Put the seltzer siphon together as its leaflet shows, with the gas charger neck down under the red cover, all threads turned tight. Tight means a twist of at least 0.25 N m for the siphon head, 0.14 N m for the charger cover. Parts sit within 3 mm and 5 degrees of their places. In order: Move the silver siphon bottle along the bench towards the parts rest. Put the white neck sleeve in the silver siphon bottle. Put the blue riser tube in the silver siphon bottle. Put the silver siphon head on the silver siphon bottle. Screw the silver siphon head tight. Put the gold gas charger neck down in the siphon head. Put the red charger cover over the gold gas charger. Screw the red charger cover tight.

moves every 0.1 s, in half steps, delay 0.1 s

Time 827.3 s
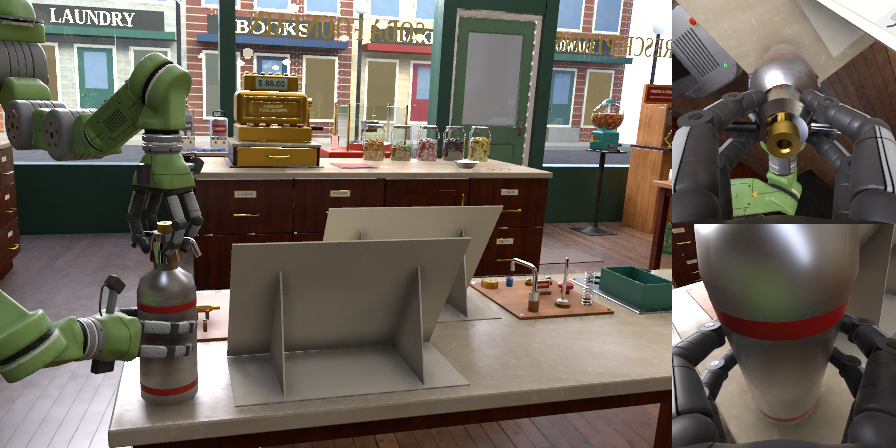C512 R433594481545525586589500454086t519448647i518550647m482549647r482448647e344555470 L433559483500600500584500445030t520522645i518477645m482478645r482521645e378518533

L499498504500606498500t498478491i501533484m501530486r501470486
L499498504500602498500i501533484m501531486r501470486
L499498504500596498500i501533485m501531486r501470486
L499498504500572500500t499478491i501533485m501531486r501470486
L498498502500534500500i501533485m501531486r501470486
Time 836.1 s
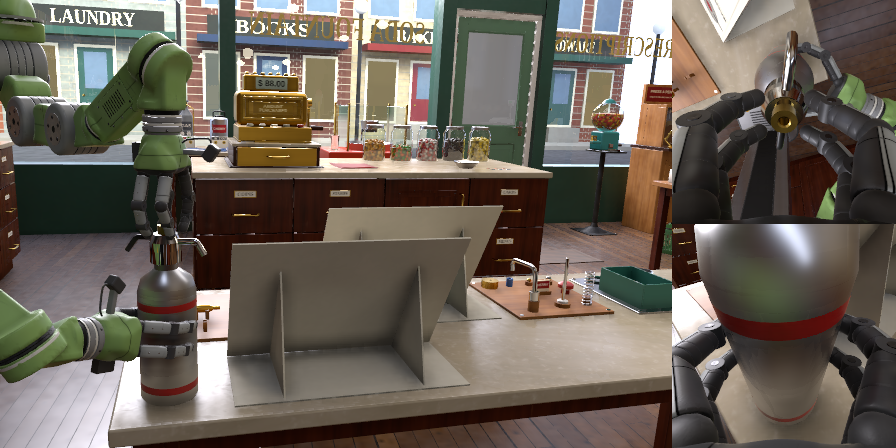C512 R433594481544525586589500454087t518448647i518550647m482549647r482448647e345555470 L434551483500600500493500400034t519525645i518475646m482476645r482524646e379516531

L496496503500396500500t499505501m500494501r500506501
L496498503500392500500
L496498503500392500500r500502500
L496498503500392500500i500499500
L498498502500392500500t500501500r500501500
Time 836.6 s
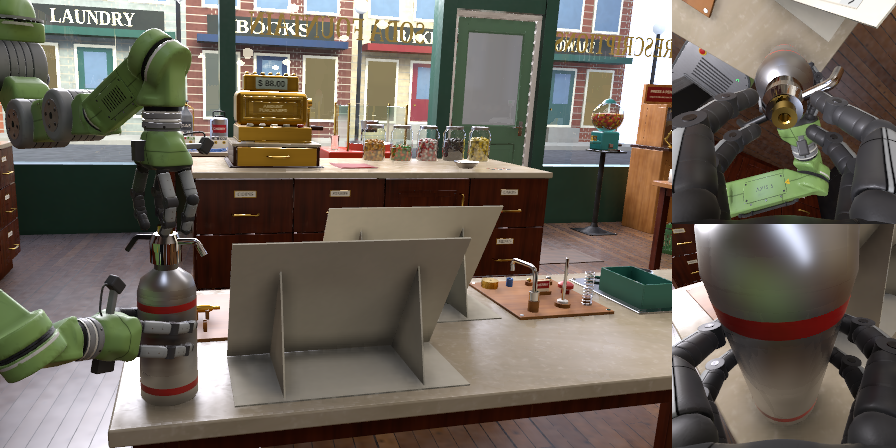C512 R433594481544525586589500454087t518448647i518550647m482549647r482448647e345555470 L433550484500600500578500438045t519531646i518469647m482469646r482531646e378510532

L498498502500392498500
Re502502498 L496498503500392498500e495470505
L496498501498392500500e500480502
L496498501498392500500
L496500503500394500500e500498500
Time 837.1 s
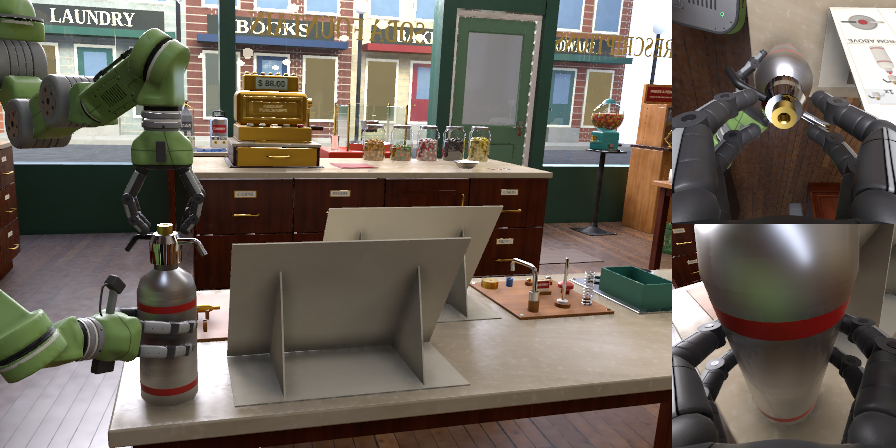C512 R433594481544525586589500454087t518448647i518550647m482549647r482448647e345555470 L433550483500600500590500543046t519531646i518469647m482469646r482531646e376503534

L498498502500392500500e504498497
L498498502500392500500e502500498
L498496502500392500500e502500500
L496498503500392500500e500500500
L496498503498392500500e500498500
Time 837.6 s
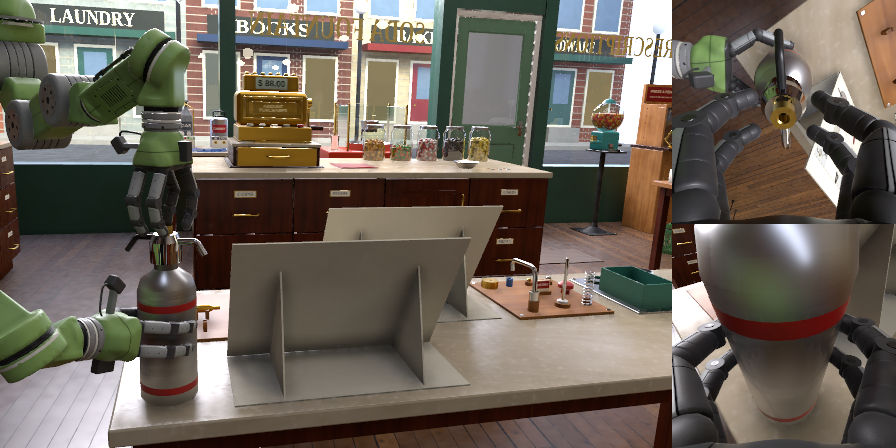C512 R433594481544525586589500454086t518448647i518550647m482549647r482448647e344556470 L434550484500600500522500598046t519531646i518469647m482469646r482531646e377503534

L496498503498392500500e500502500
L496500503500392500500e502500498
L498498502500392500500e504498497
L498498502500392500500e502500498
L496498503500398500500e500500500
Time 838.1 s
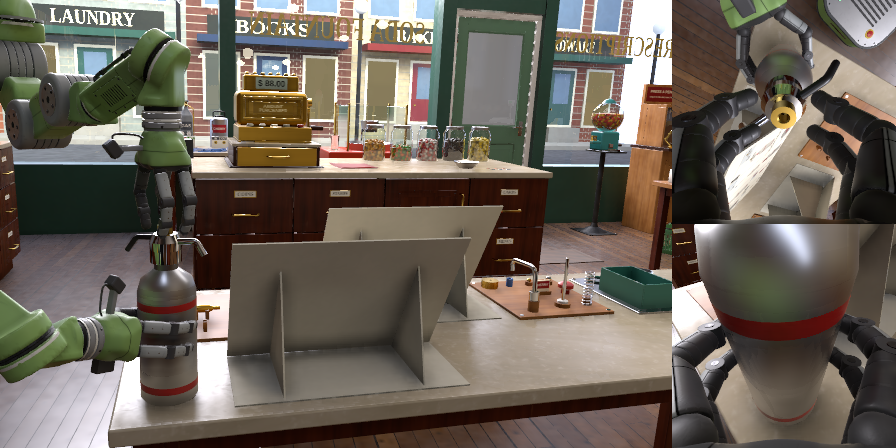C512 R433594481544525586589500454087t518448647i518550647m482549647r482448647e344556470 L434550484500600500422500562046t519531646i518469647m482469646r482531646e377503534

L496502501500412500500e500502500
L498520502500446500500
L498540502500480498500
L498540502
L496532503
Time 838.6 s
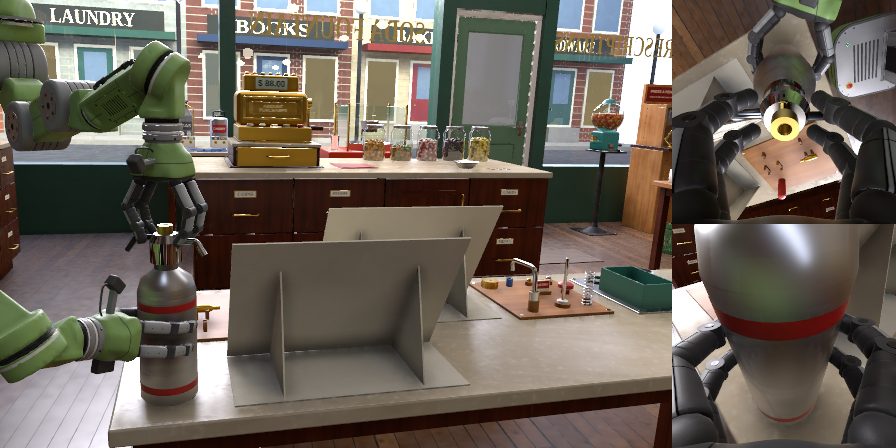C512 R433594481544525586589500454087t518448647i518550647m482549647r482448647e344556470 L434557484500600500403500524046t519531646i518469647m482469646r482531646e376508534

L496516503
hold
Rt501523499i499461494m499462494r499543494
Ri499461494m499462494r499543494
Ri499461494m499462494r499543494 Lt500498500i500503500m500502500r500497500
Ri499461494m499462494r499543494 Lt500492500i500509500m500508500r500492500
Lt500489500i500512500m500511500r500488500
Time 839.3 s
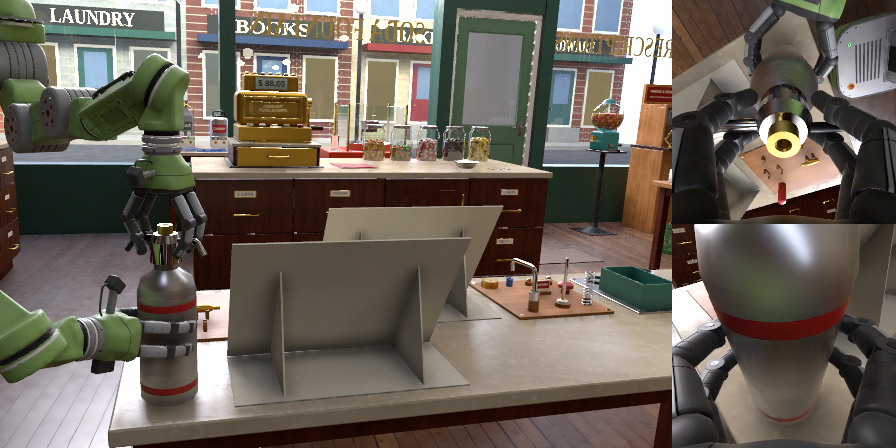C512 R433594481544525586589500454086t519448647i518550647m482549647r482448647e344556470 L434559484501600500403500524046t519531646i518469647m482470646r482531646e376509534

Lt500492500i500507499m500507500r500493500
Lt500495498i500510496m500509497r500491497
Lt500486494i500523490m500522491r500478491
L498498502500506500500t500484493i500526489m500525490r500476490
L498498502500534500500m500523491
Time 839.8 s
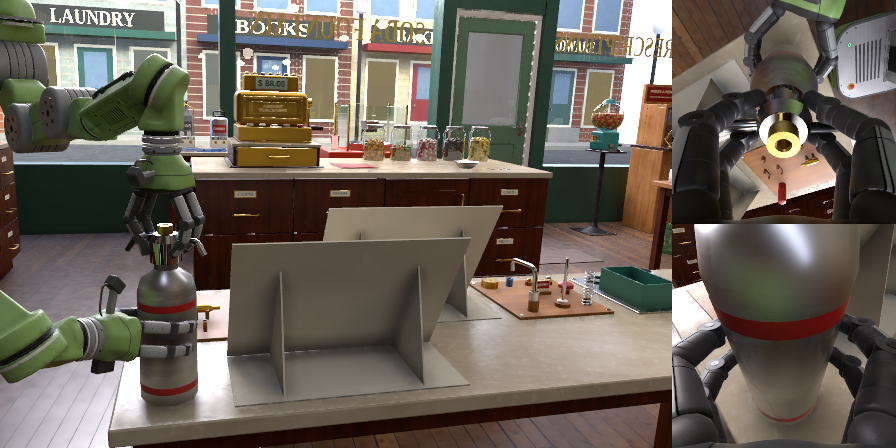C512 R433594481544525586589500454086t519448647i518550647m482549647r482448647e344556470 L434559484500600500403500524031t519524646i518476646m482477646r482523646e376509534

Re502498498 L496498503498564500500i500524491e506518497
L496498503500588500500t499486495
L496498503500602500500t499485495i500526490m500524491r500476490
L496498503500606500500t499482493i500529487m500527488r500472488
L496500503500606500500t499479492i500533485m500531486r500469486
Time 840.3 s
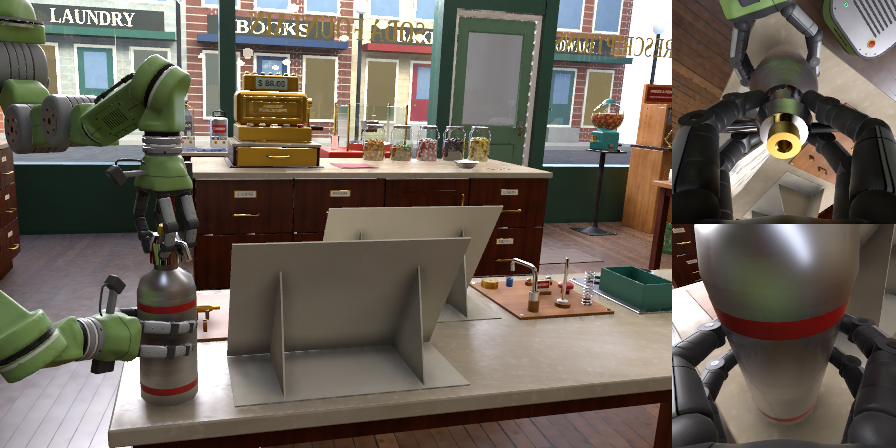C512 R433594481545525586589500454086t519448647i518550647m482549647r482448647e344556470 L434559484500600500435500576030t519523645i518477646m482477645r482522646e376513534

L496498503500606500500t499478491i500534484m500532485r500468485
L496498503500606500500
L496498503500606500500
L496498503500606500500
L496498503500608500500
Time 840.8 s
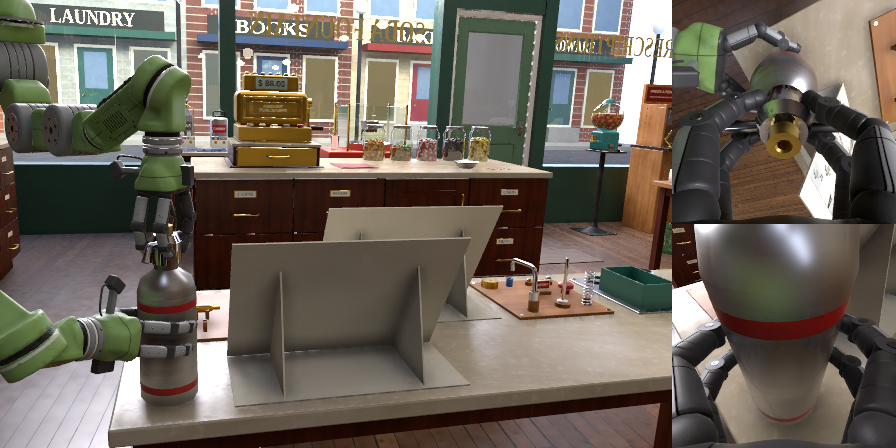C512 R433594481545525586589500454086t519448647i518550647m482549647r482448647e344556470 L434559484500600500529500596029t519522645i518477646m482478645r482522646e377517533

L496498503500606500500
L496498503500606500500
L496498503500606500500e502500498
L496498503500606500500
L496498503500606498500e502500500
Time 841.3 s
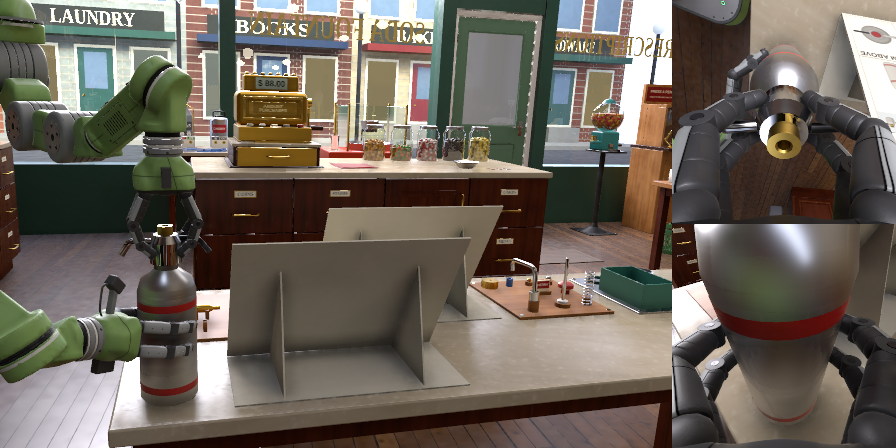C512 R433594481545525586589500454086t519448647i518550647m482549647r482448647e344555470 L434560483500600500596500528029t519523645i518477646m482478645r482522646e378520532

L496498503500608498500
Re504500497 L496498503500604500500e502496500
L498498502500592500500
L498498502500580500500
L496498503500564500500t499481492i500530487m500528488r500471487
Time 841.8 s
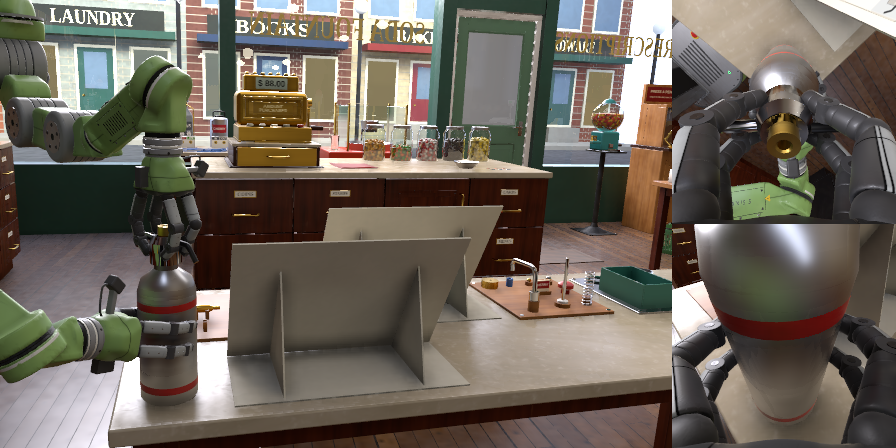C512 R433594481545525586589500454086t519448647i518550647m482549647r482448647e345555470 L434560483500600500578500437029t519523645i518477646m482478645r482522646e378520532

L496498503500548500500t499485494i500525490m500523491r500476490
L498498502500528498500t499482493i500528488m500527489r500472488
Lt499480491i500532485m500530486r500469485
L496498503t499478491i501534484m501532485r501467484
hold
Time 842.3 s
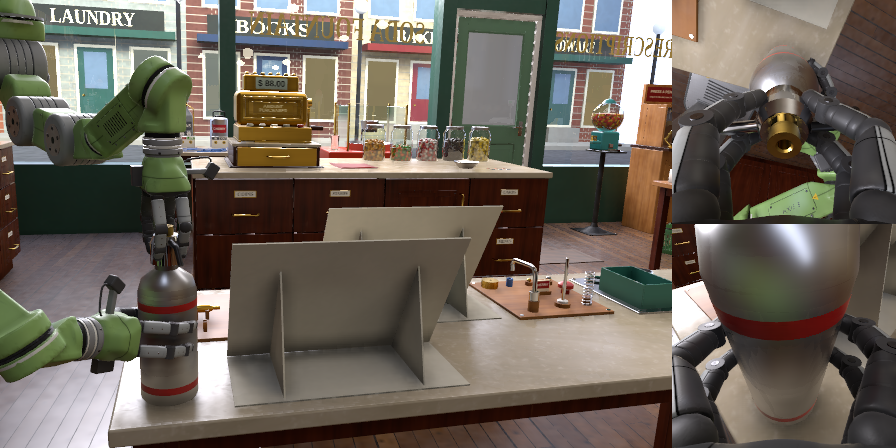C512 R433594481545525586588500453087t519448647i518550647m482549647r482448647e344555471 L434560483500600500551500414029t519522645i518477646m482478645r482522646e378521532

L496498503500504500500
L496498503500514500500
L496498503500522500500
L498498502500518500500
hold
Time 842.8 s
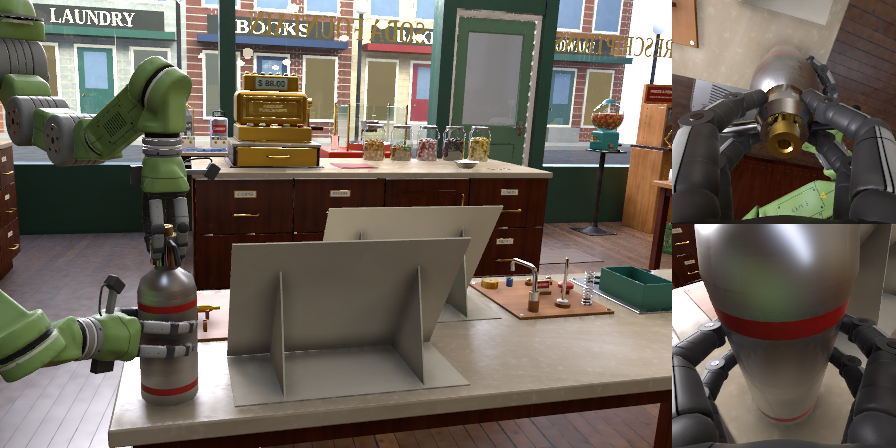C512 R433594481546525585588500453087t519448647i518550647m482549647r482448647e344555471 L433560483500600500544500410029t520522645i518477646m482479645r482522645e378521532

Lt498479491i501534485m501530486r501468485
hold
Lt499484494i501526490m501523491r501475490
Lt499494498i500509497m500508497r500491497
Lt500501500i500499500m500499500r500501500
Lt500501500m500499500r500501500
Lt500502500i500499500m500499500r500501500
Lt499502500i500499500m500498500r500501500
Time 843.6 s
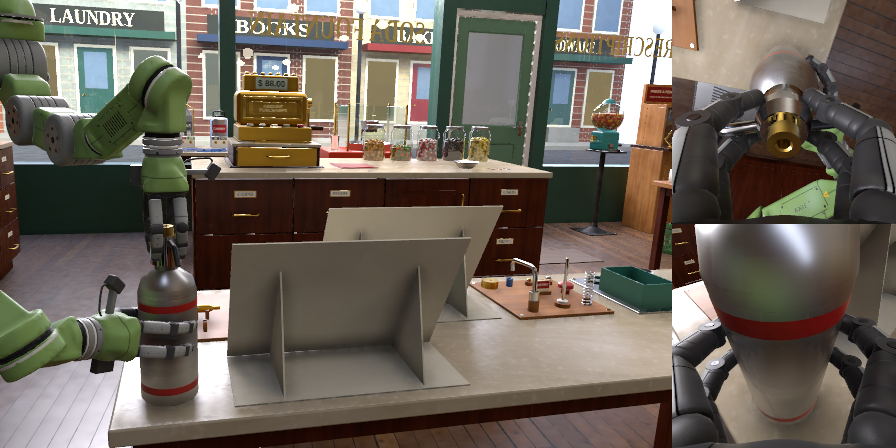C512 R433594481546525585588500453087t519448647i518550647m482549647r482448647e344555471 L434560483500600500542500409033t521524645i518474646m482477645r482524646e378521532

Lt499506500i500496500m500494500r500505500
Lt499507501i500495500m500493501r500507500
Lt498506501m500493501
Lt499502501m500493501r500503501
L497494505m500493501
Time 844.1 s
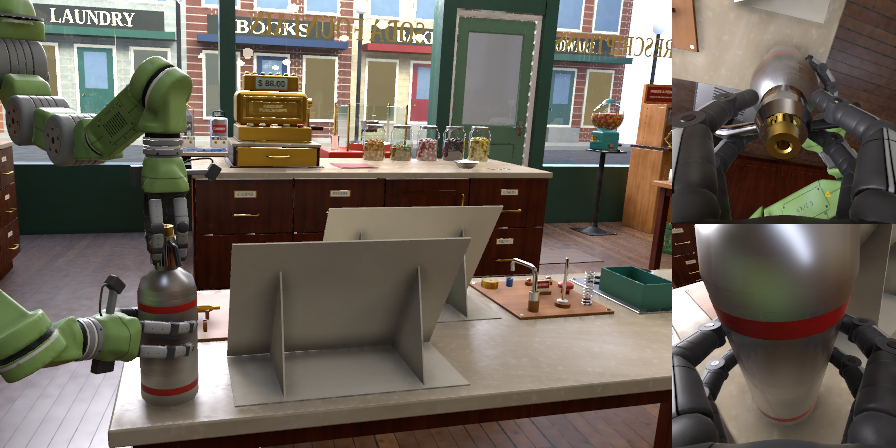C512 R433594481545525586588500453086t519448647i518550647m482549647r482448647e344555470 L434560483500600500541500409047t519532646i518469646m482470646r482531646e378521532

L497470505
L495446507500496500500
L491436514499478496500
L481442528501456494500m500502500
L469456549500428492500m500503500
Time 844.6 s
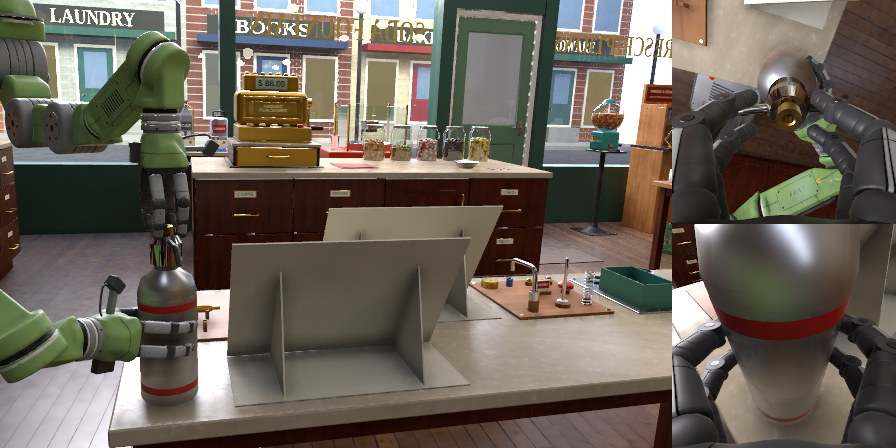C512 R433594481545525586589500454086t519448647i518550647m482549647r482448647e345555470 L433549485502600500552499414047t519532647i518469646m482465647r482532647e378516532

L460472565498406490500m500503500
L459488571496394489500
L464500568495390487500
L471510563493390485500
L479516559489390486500
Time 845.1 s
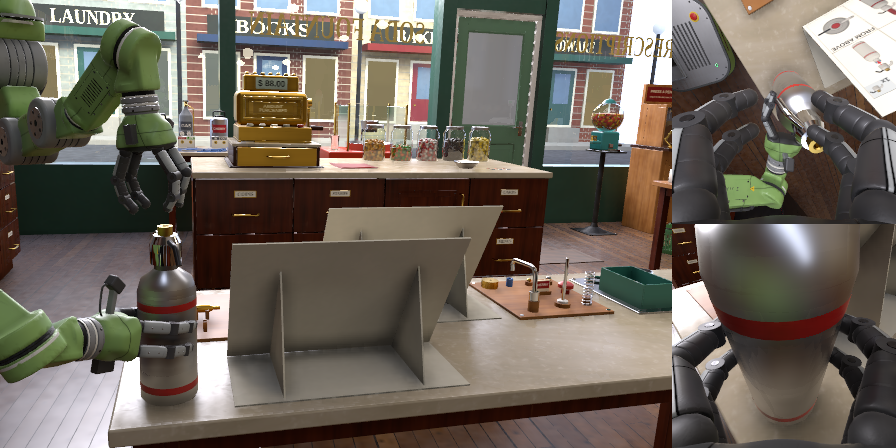C512 R433594481544525586589500454086t519448647i518550647m482549647r482448647e345555470 L424545502513599502598487487047t519532647i518469646m482467647r482532647e364515545

L484522556487390484500
Re500500500 L488524555485392485500e468538533
Re500498500 L491526551480392483500e475552527
Re502496500 L493528548478394482500e475550527
L495530548476394480500
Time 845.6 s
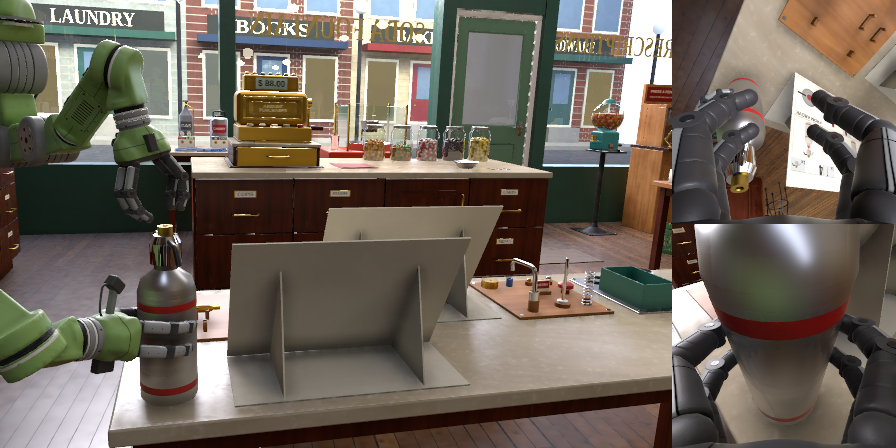C512 R433594481545525586589500454086t519448647i518550647m482549647r482448647e345555470 L422551516525597506559480578047t519532647i518469646m482468647r482532647e353524556

L497530545473394479500
L499530545470396479500
L498530543467398478500
L498530543465398476500
L500532543463400477500
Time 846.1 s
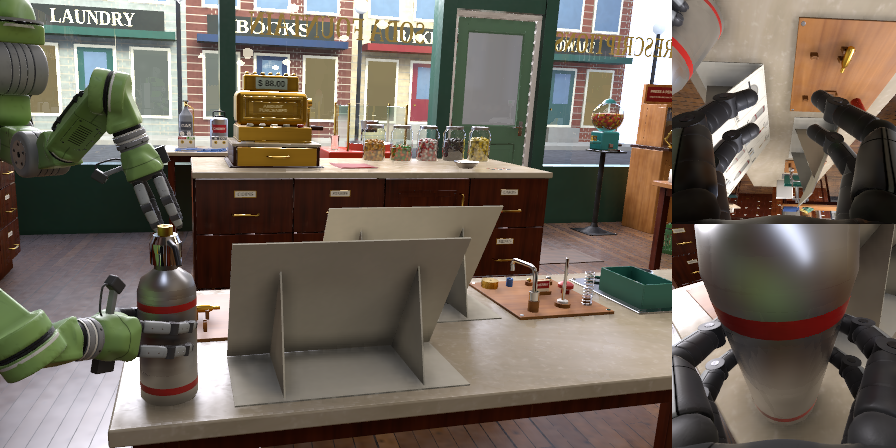C512 R433594481544525586589500454086t519448647i518550647m482549647r482448647e345554470 L422559528537593509464505593047t519532647i518469646m482468647r482532647e344532564

L502532540461402475500
L502532540458402473500
L502534542454402474500
L502534542452406473500
L502536542450406471500
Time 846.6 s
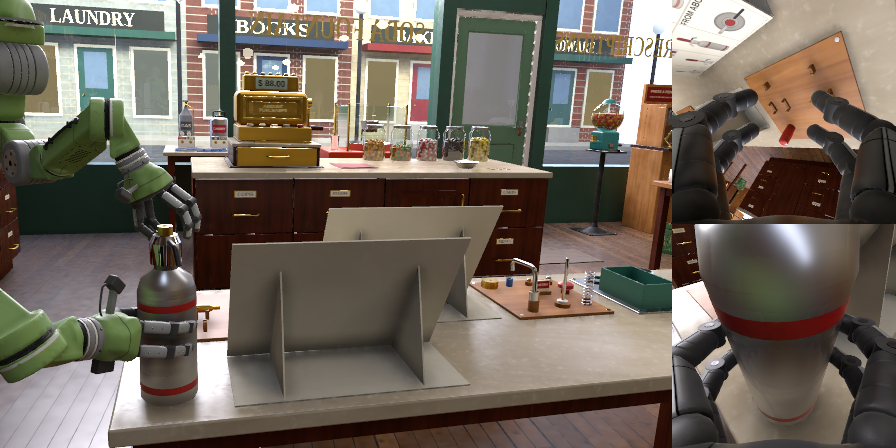C512 R433594481544525586589500454086t519448647i518550647m482549647r482448647e345554470 L423568539547587512413545520047t519532647i518469646m482468647r482532647e335538572

L502538542448408471500
L502540544446408472500
L503542546443410470500
L504544550441412469500
Rt499523499i501461494m501463494r501543494 L504548552439414469500
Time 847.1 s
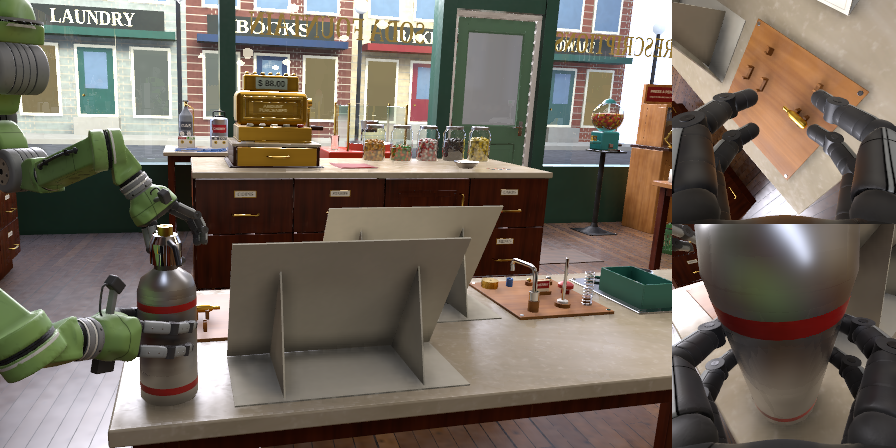C512 R433594481544525586589500454086t519448647i518550647m482549647r482448647e345554470 L425580552559579515458546422047t519532647i518469646m482468647r482532647e323544581

L504556554439418469500
Ri501461494m501463494r501543494 L505560556441424469500
Ri501461494m501462494r501543494 L504562550450438475500
Ri501461494m501462494r501543494 L503562538464456481500
L502552522482478489500
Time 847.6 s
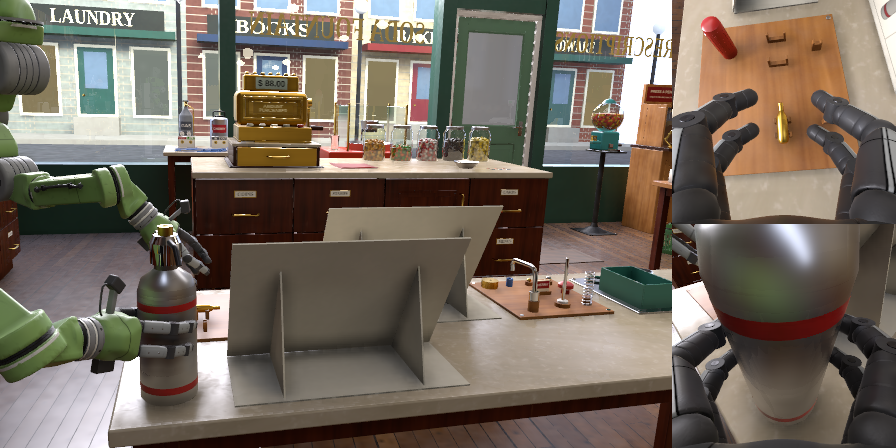C512 R433594481544525586589500454086t518448647i518550647m482549647r482448647e345554470 L427594565566573517520506402047t519532647i518469646m482468647r482532647e315549584

L498544509
L498526500
L500506498500500498500
L498500500
hold
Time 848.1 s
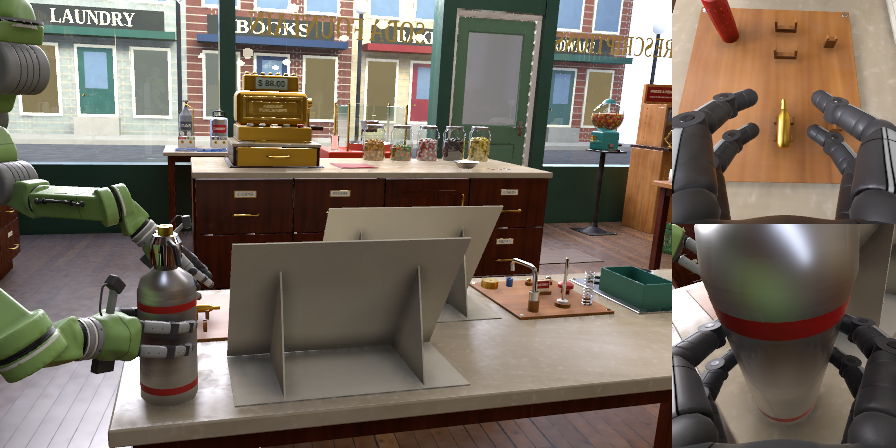C512 R433594481544525586589500454086t518448647i518550647m482549647r482448647e345554470 L428602566567572518526500403047t519532647i518469646m482468647r482532647e314552584

hold
hold
hold
L498498498
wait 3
L505516503t500495500i500504501m500506500r500495500
L511530504500502500500
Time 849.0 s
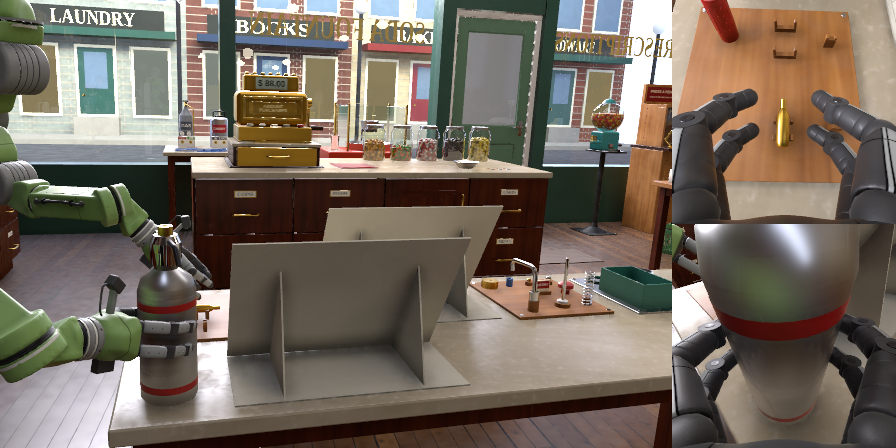C512 R433594481544525586589500454086t518448647i518550647m482549647r482448647e345554470 L427602566567572518526500403047t519532647i518469646m482468647r482532647e314552584

L511536504t500495500i500505500m500506500r500494500
L505534503500502500500t500496500i500505500m500505500r500495500
L502528502t500494499i500509498m500510498r500491498
L498524500t500498500i500502500m500502500r500498500
L498512500
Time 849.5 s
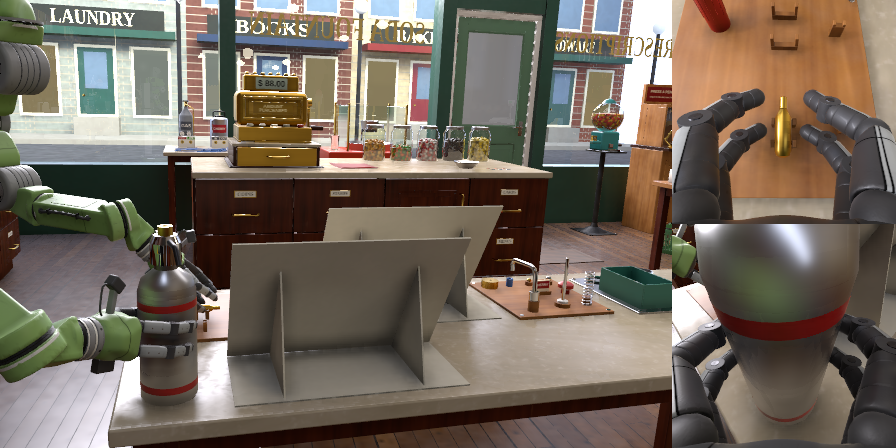C512 R433594481544525586589500454086t518448647i518550647m482549647r482448647e345554470 L430611567567572517525500403031t519523646i518476646m482477647r482523646e316554583

Li500498501
hold
hold
Lt500495500i500505500m500506500r500495500
L498500502
Lt500495500i500506500m500506500r500494500
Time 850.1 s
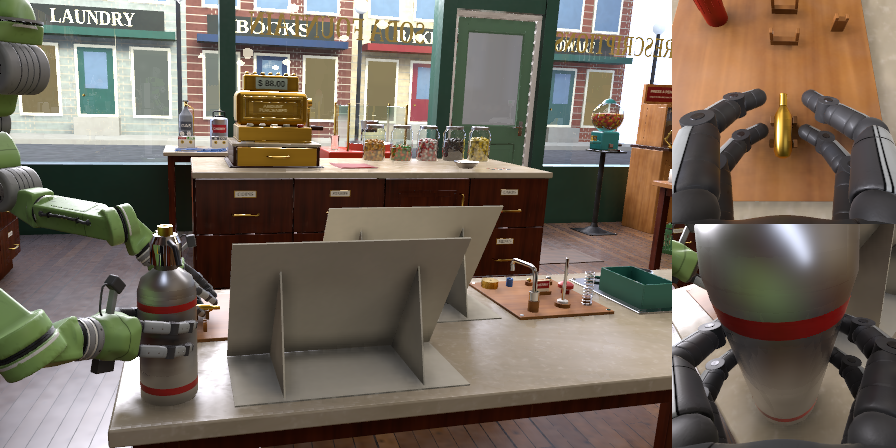C512 R433594481544525586589500454086t518448647i518550647m482549647r482448647e345554470 L430612567567572517525500403026t519520647i518478647m482479647r482521647e316555583

Lt500495500i500506500m500505500r500495500
Lt500498500i500504499m500505499r500496499
Lt500494498i500509497m500510497r500491497
Lt500499500i500501500m500501500r500498500
hold
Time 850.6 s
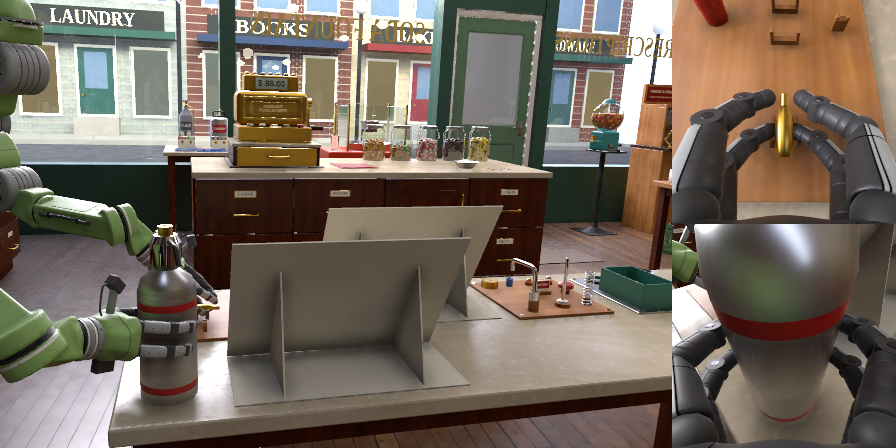C512 R433594481544525586589500454086t518448647i518550647m482549647r482448647e345554470 L430613567567572517525500403012t519514646i518486646m482485647r482516647e316555583

hold
Lm500501499
Lr500497499
hold
hold
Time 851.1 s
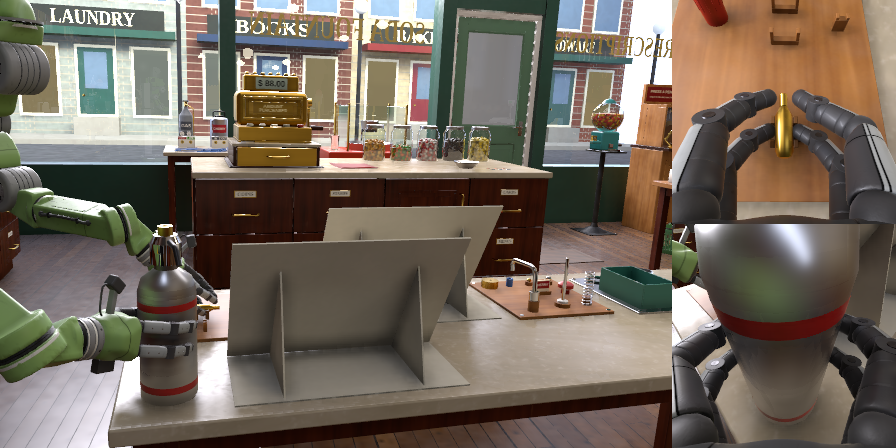C512 R433594481544525586589500454086t518448647i518550647m482549647r482448647e345554470 L430612567567572517525500403013t519514646i518485647m482485647r482516647e316555583

hold
Lr500497499
hold
L498494502r500496498
L498488502
L498480500m500502499
L498476500
L498480500m500502500r500495499
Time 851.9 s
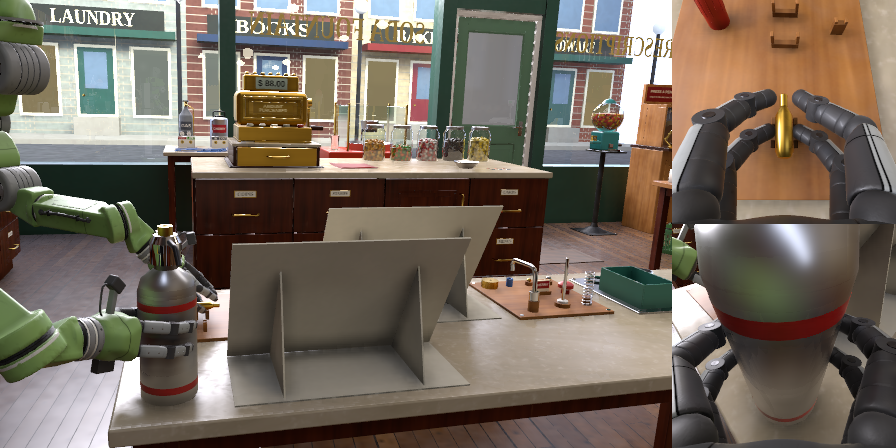C512 R433594481544525586589500454086t518448647i518550647m482549647r482448647e345554470 L430610567567572517525500403013t519514646i518485647m482485646r482515646e316554583

hold
Lm500503500
hold
L498498500m500504499
L498486500r500497499
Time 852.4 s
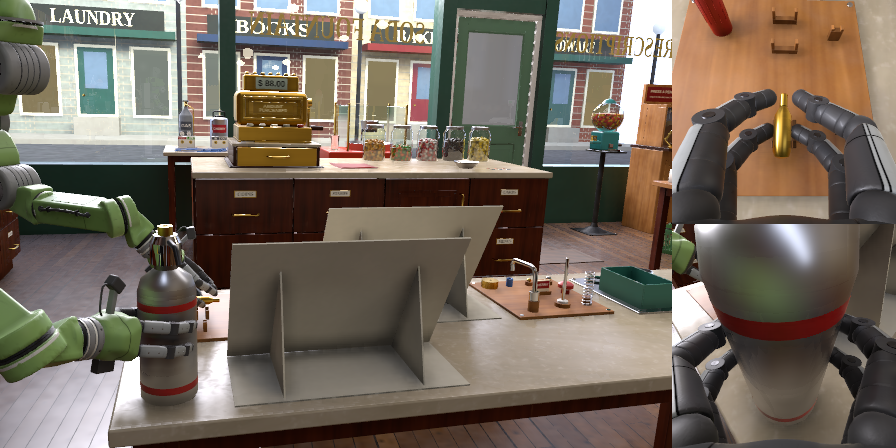C512 R433594481544525586589500454086t518448647i518550647m482549647r482448647e345554470 L430608567567572517525500403013t519514646i518485647m482484647r482514647e316554583

L498462500502502500500
L498440488509514502500m500505498
L499424465522532506500
L500414447536552509500
L500408435549570513500r500497499
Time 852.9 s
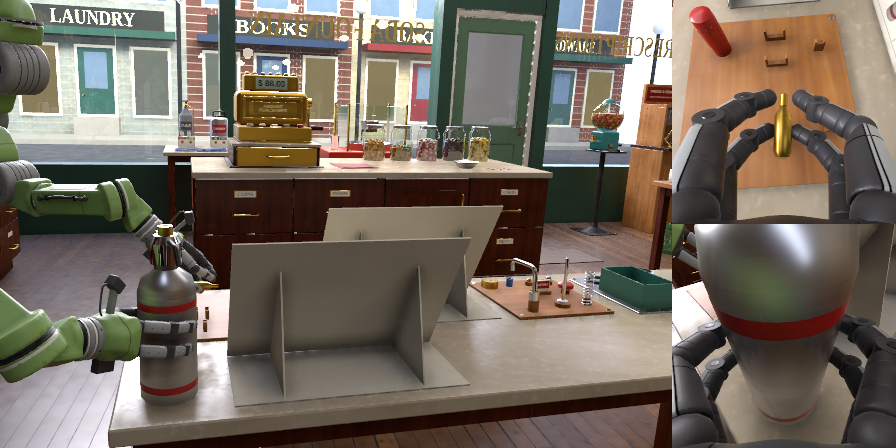C512 R433594481544525586589500454086t518448647i518550647m482549647r482448647e345554470 L430594562568572514508512401013t519514646i518485647m482485647r482514647e317550584

L499410431557582511500
L501416433561588509500r500497499
L500424437562590506500e528488486
L500428439562590504500e530494484
L499434441561590500500m500505498e527494483
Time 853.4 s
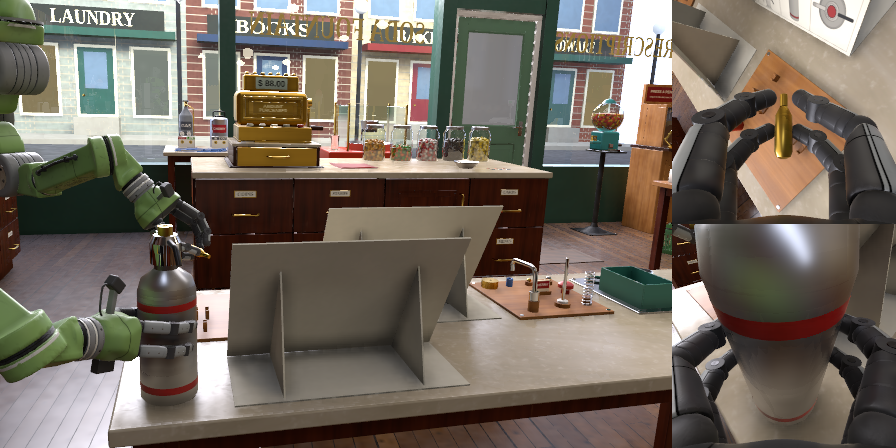C512 R433594481544525586589500454086t518448647i518550647m482549647r482448647e345554470 L430574546568573502445553436013t519514646i518485647m482485647r482515647e322546581

L499436443560590496500e527488483
Re500496500 L499438443560590492500e534498477
L499440441559590491500e538502474
L500442439561590488500m500504499e537494472
L500444437560588484500e537486470
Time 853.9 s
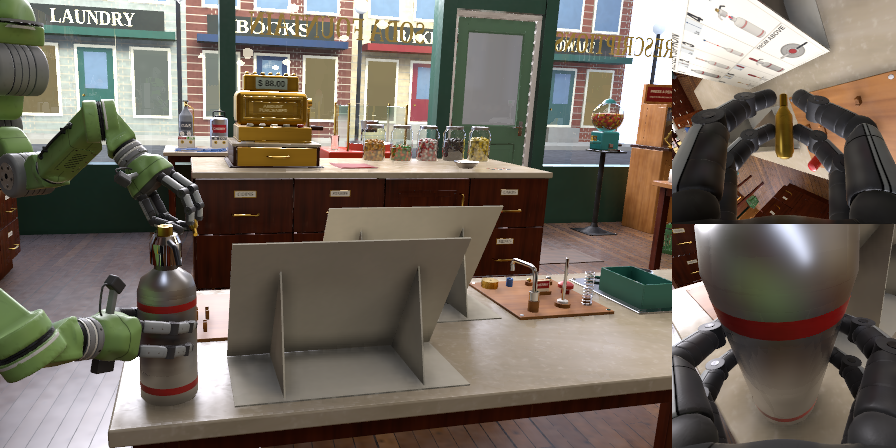C512 R433594481544525586589500454086t518448647i518550647m482549647r482448647e345554470 L430557529567573487433567530013t519514646i518485647m482486646r482515647e331545576

L499444431557588481500
L498444427557588477500
L500444418558588474500r500496498
L501444408558586472500
L500448406550578472500
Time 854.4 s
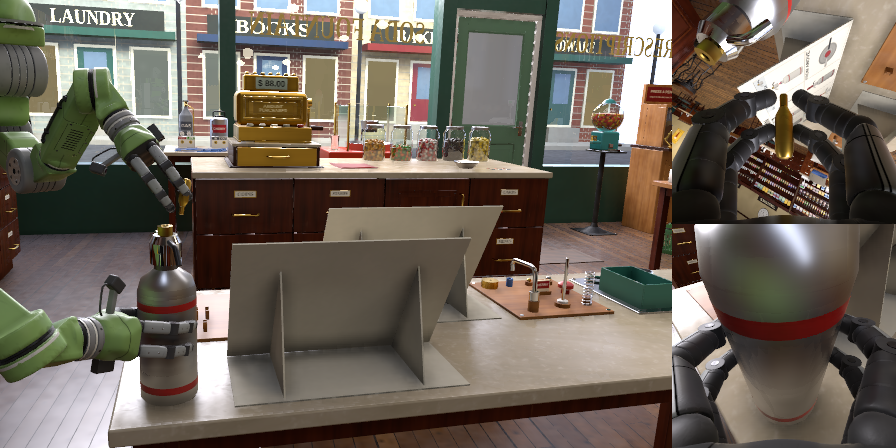C512 R433594481544525586589500454086t518448647i518550647m482549647r482448647e345554470 L430542509564572473499536593013t519514646i518485647m482486646r482515647e341540566

L499456409540564474500
L498474425527546481500r500495499
L496498450514526489500
L497520474507512495500
L498530492
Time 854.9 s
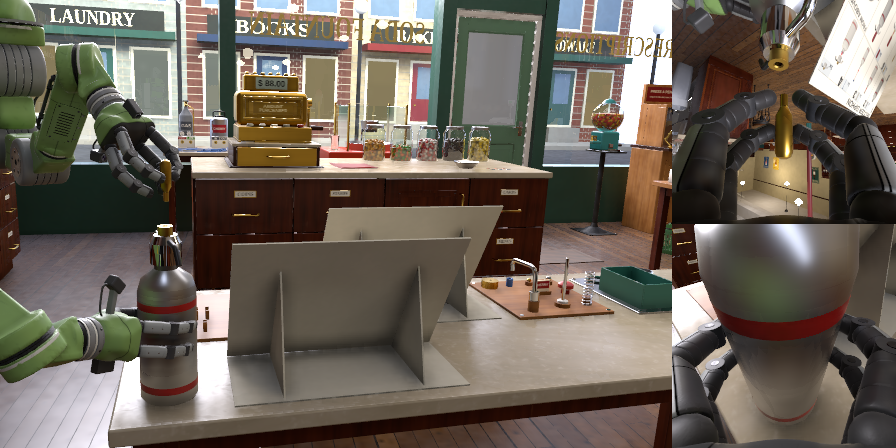C512 R433594481544525586589500454086t518448647i518550647m482549647r482448647e345554470 L431534487562570464550500587013t519514646i518485647m482486646r482515647e348535554

L498526500m500504499
L497514505
hold
Lm500504499
hold
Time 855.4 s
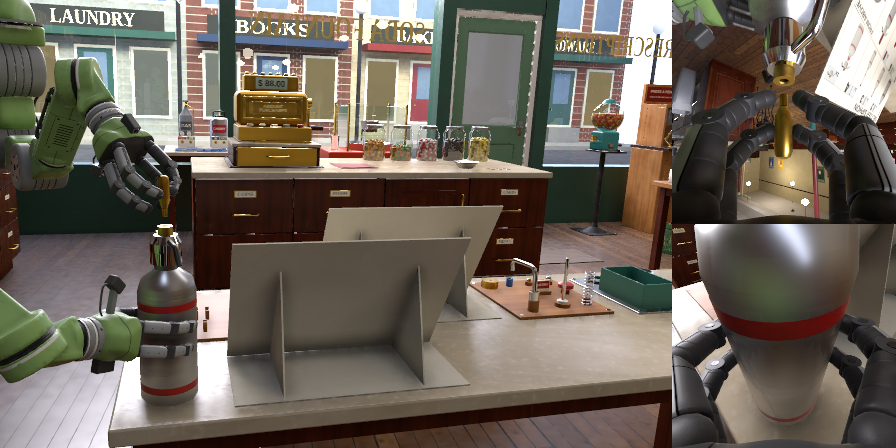C512 R433594481544525586589500454086t518448647i518550647m482549647r482448647e345554470 L431539485562570464552499586013t519514646i518485647m482485647r482515647e347538555

hold
hold
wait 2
L496506503498500500500
L496514503
L496514503
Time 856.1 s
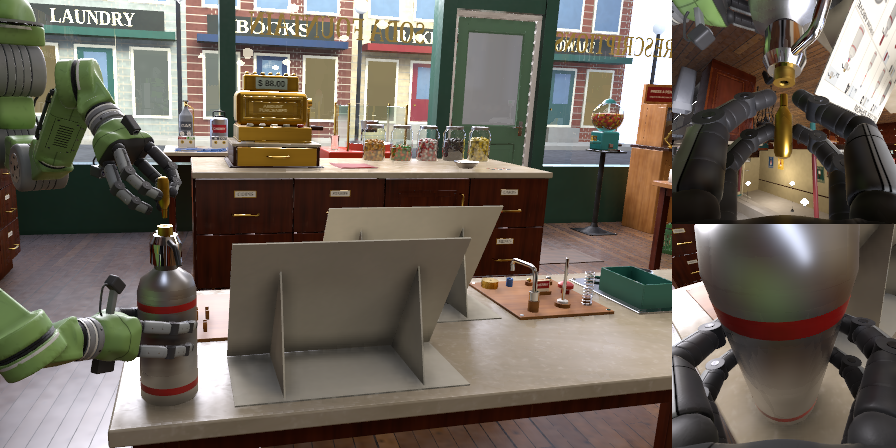C512 R433594481544525586589500454086t518448647i518550647m482549647r482448647e345554470 L430540485562570463552500586013t519514646i518485647m482485647r482515647e347538555

L498512502m500505498
L498510502
L496508503
hold
hold
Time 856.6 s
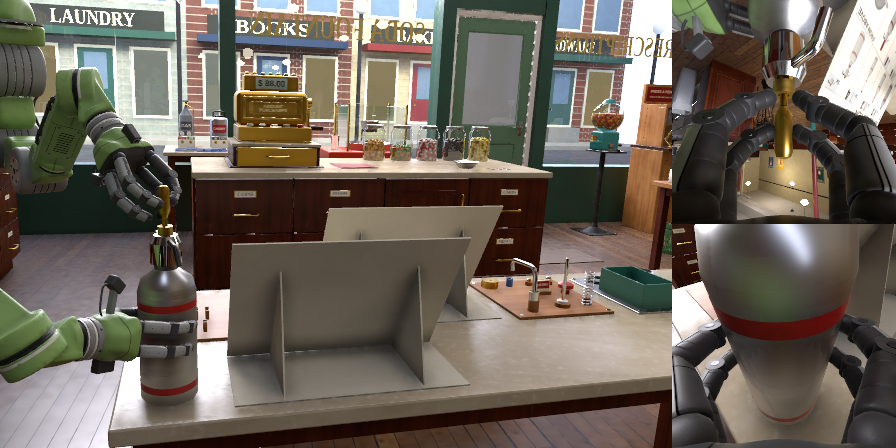C512 R433594481544525586589500454086t518448647i518550647m482549647r482448647e345554470 L430543486562570463552500586013t519514646i518485647m482485647r482515647e346540557

hold
L498504500
L498510500
L498512502
L498508502
L498504502
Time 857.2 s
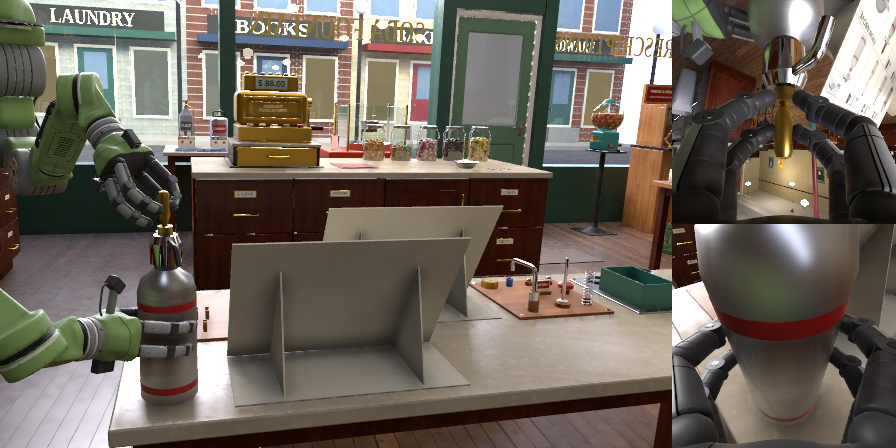C512 R433594481544525586589500454086t518448647i518550647m482549647r482448647e345554470 L430546485561570463552500586013t519514646i518485647m482485647r482515647e346541557

hold
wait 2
Lt500506500i500494500m500498499r500502499
Lt500510500i500491500m500493499r500507499
Lm500491499r500508499
Lr500507500
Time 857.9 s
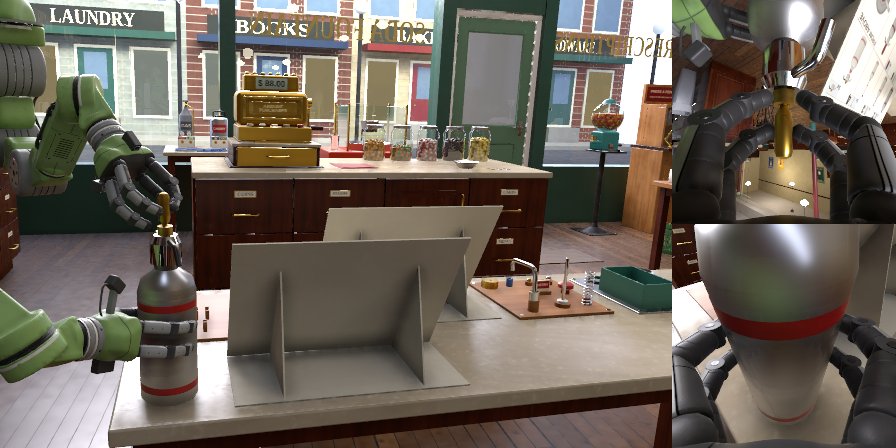C512 R433594481544525586589500454086t518448647i518550647m482549647r482448647e345554470 L431546485562570463552500586023t519520647i518481647m482483646r482517646e346541557

Lm500496501r500504501
hold
L493490505
L484474511498500500500
L478470525496496503500
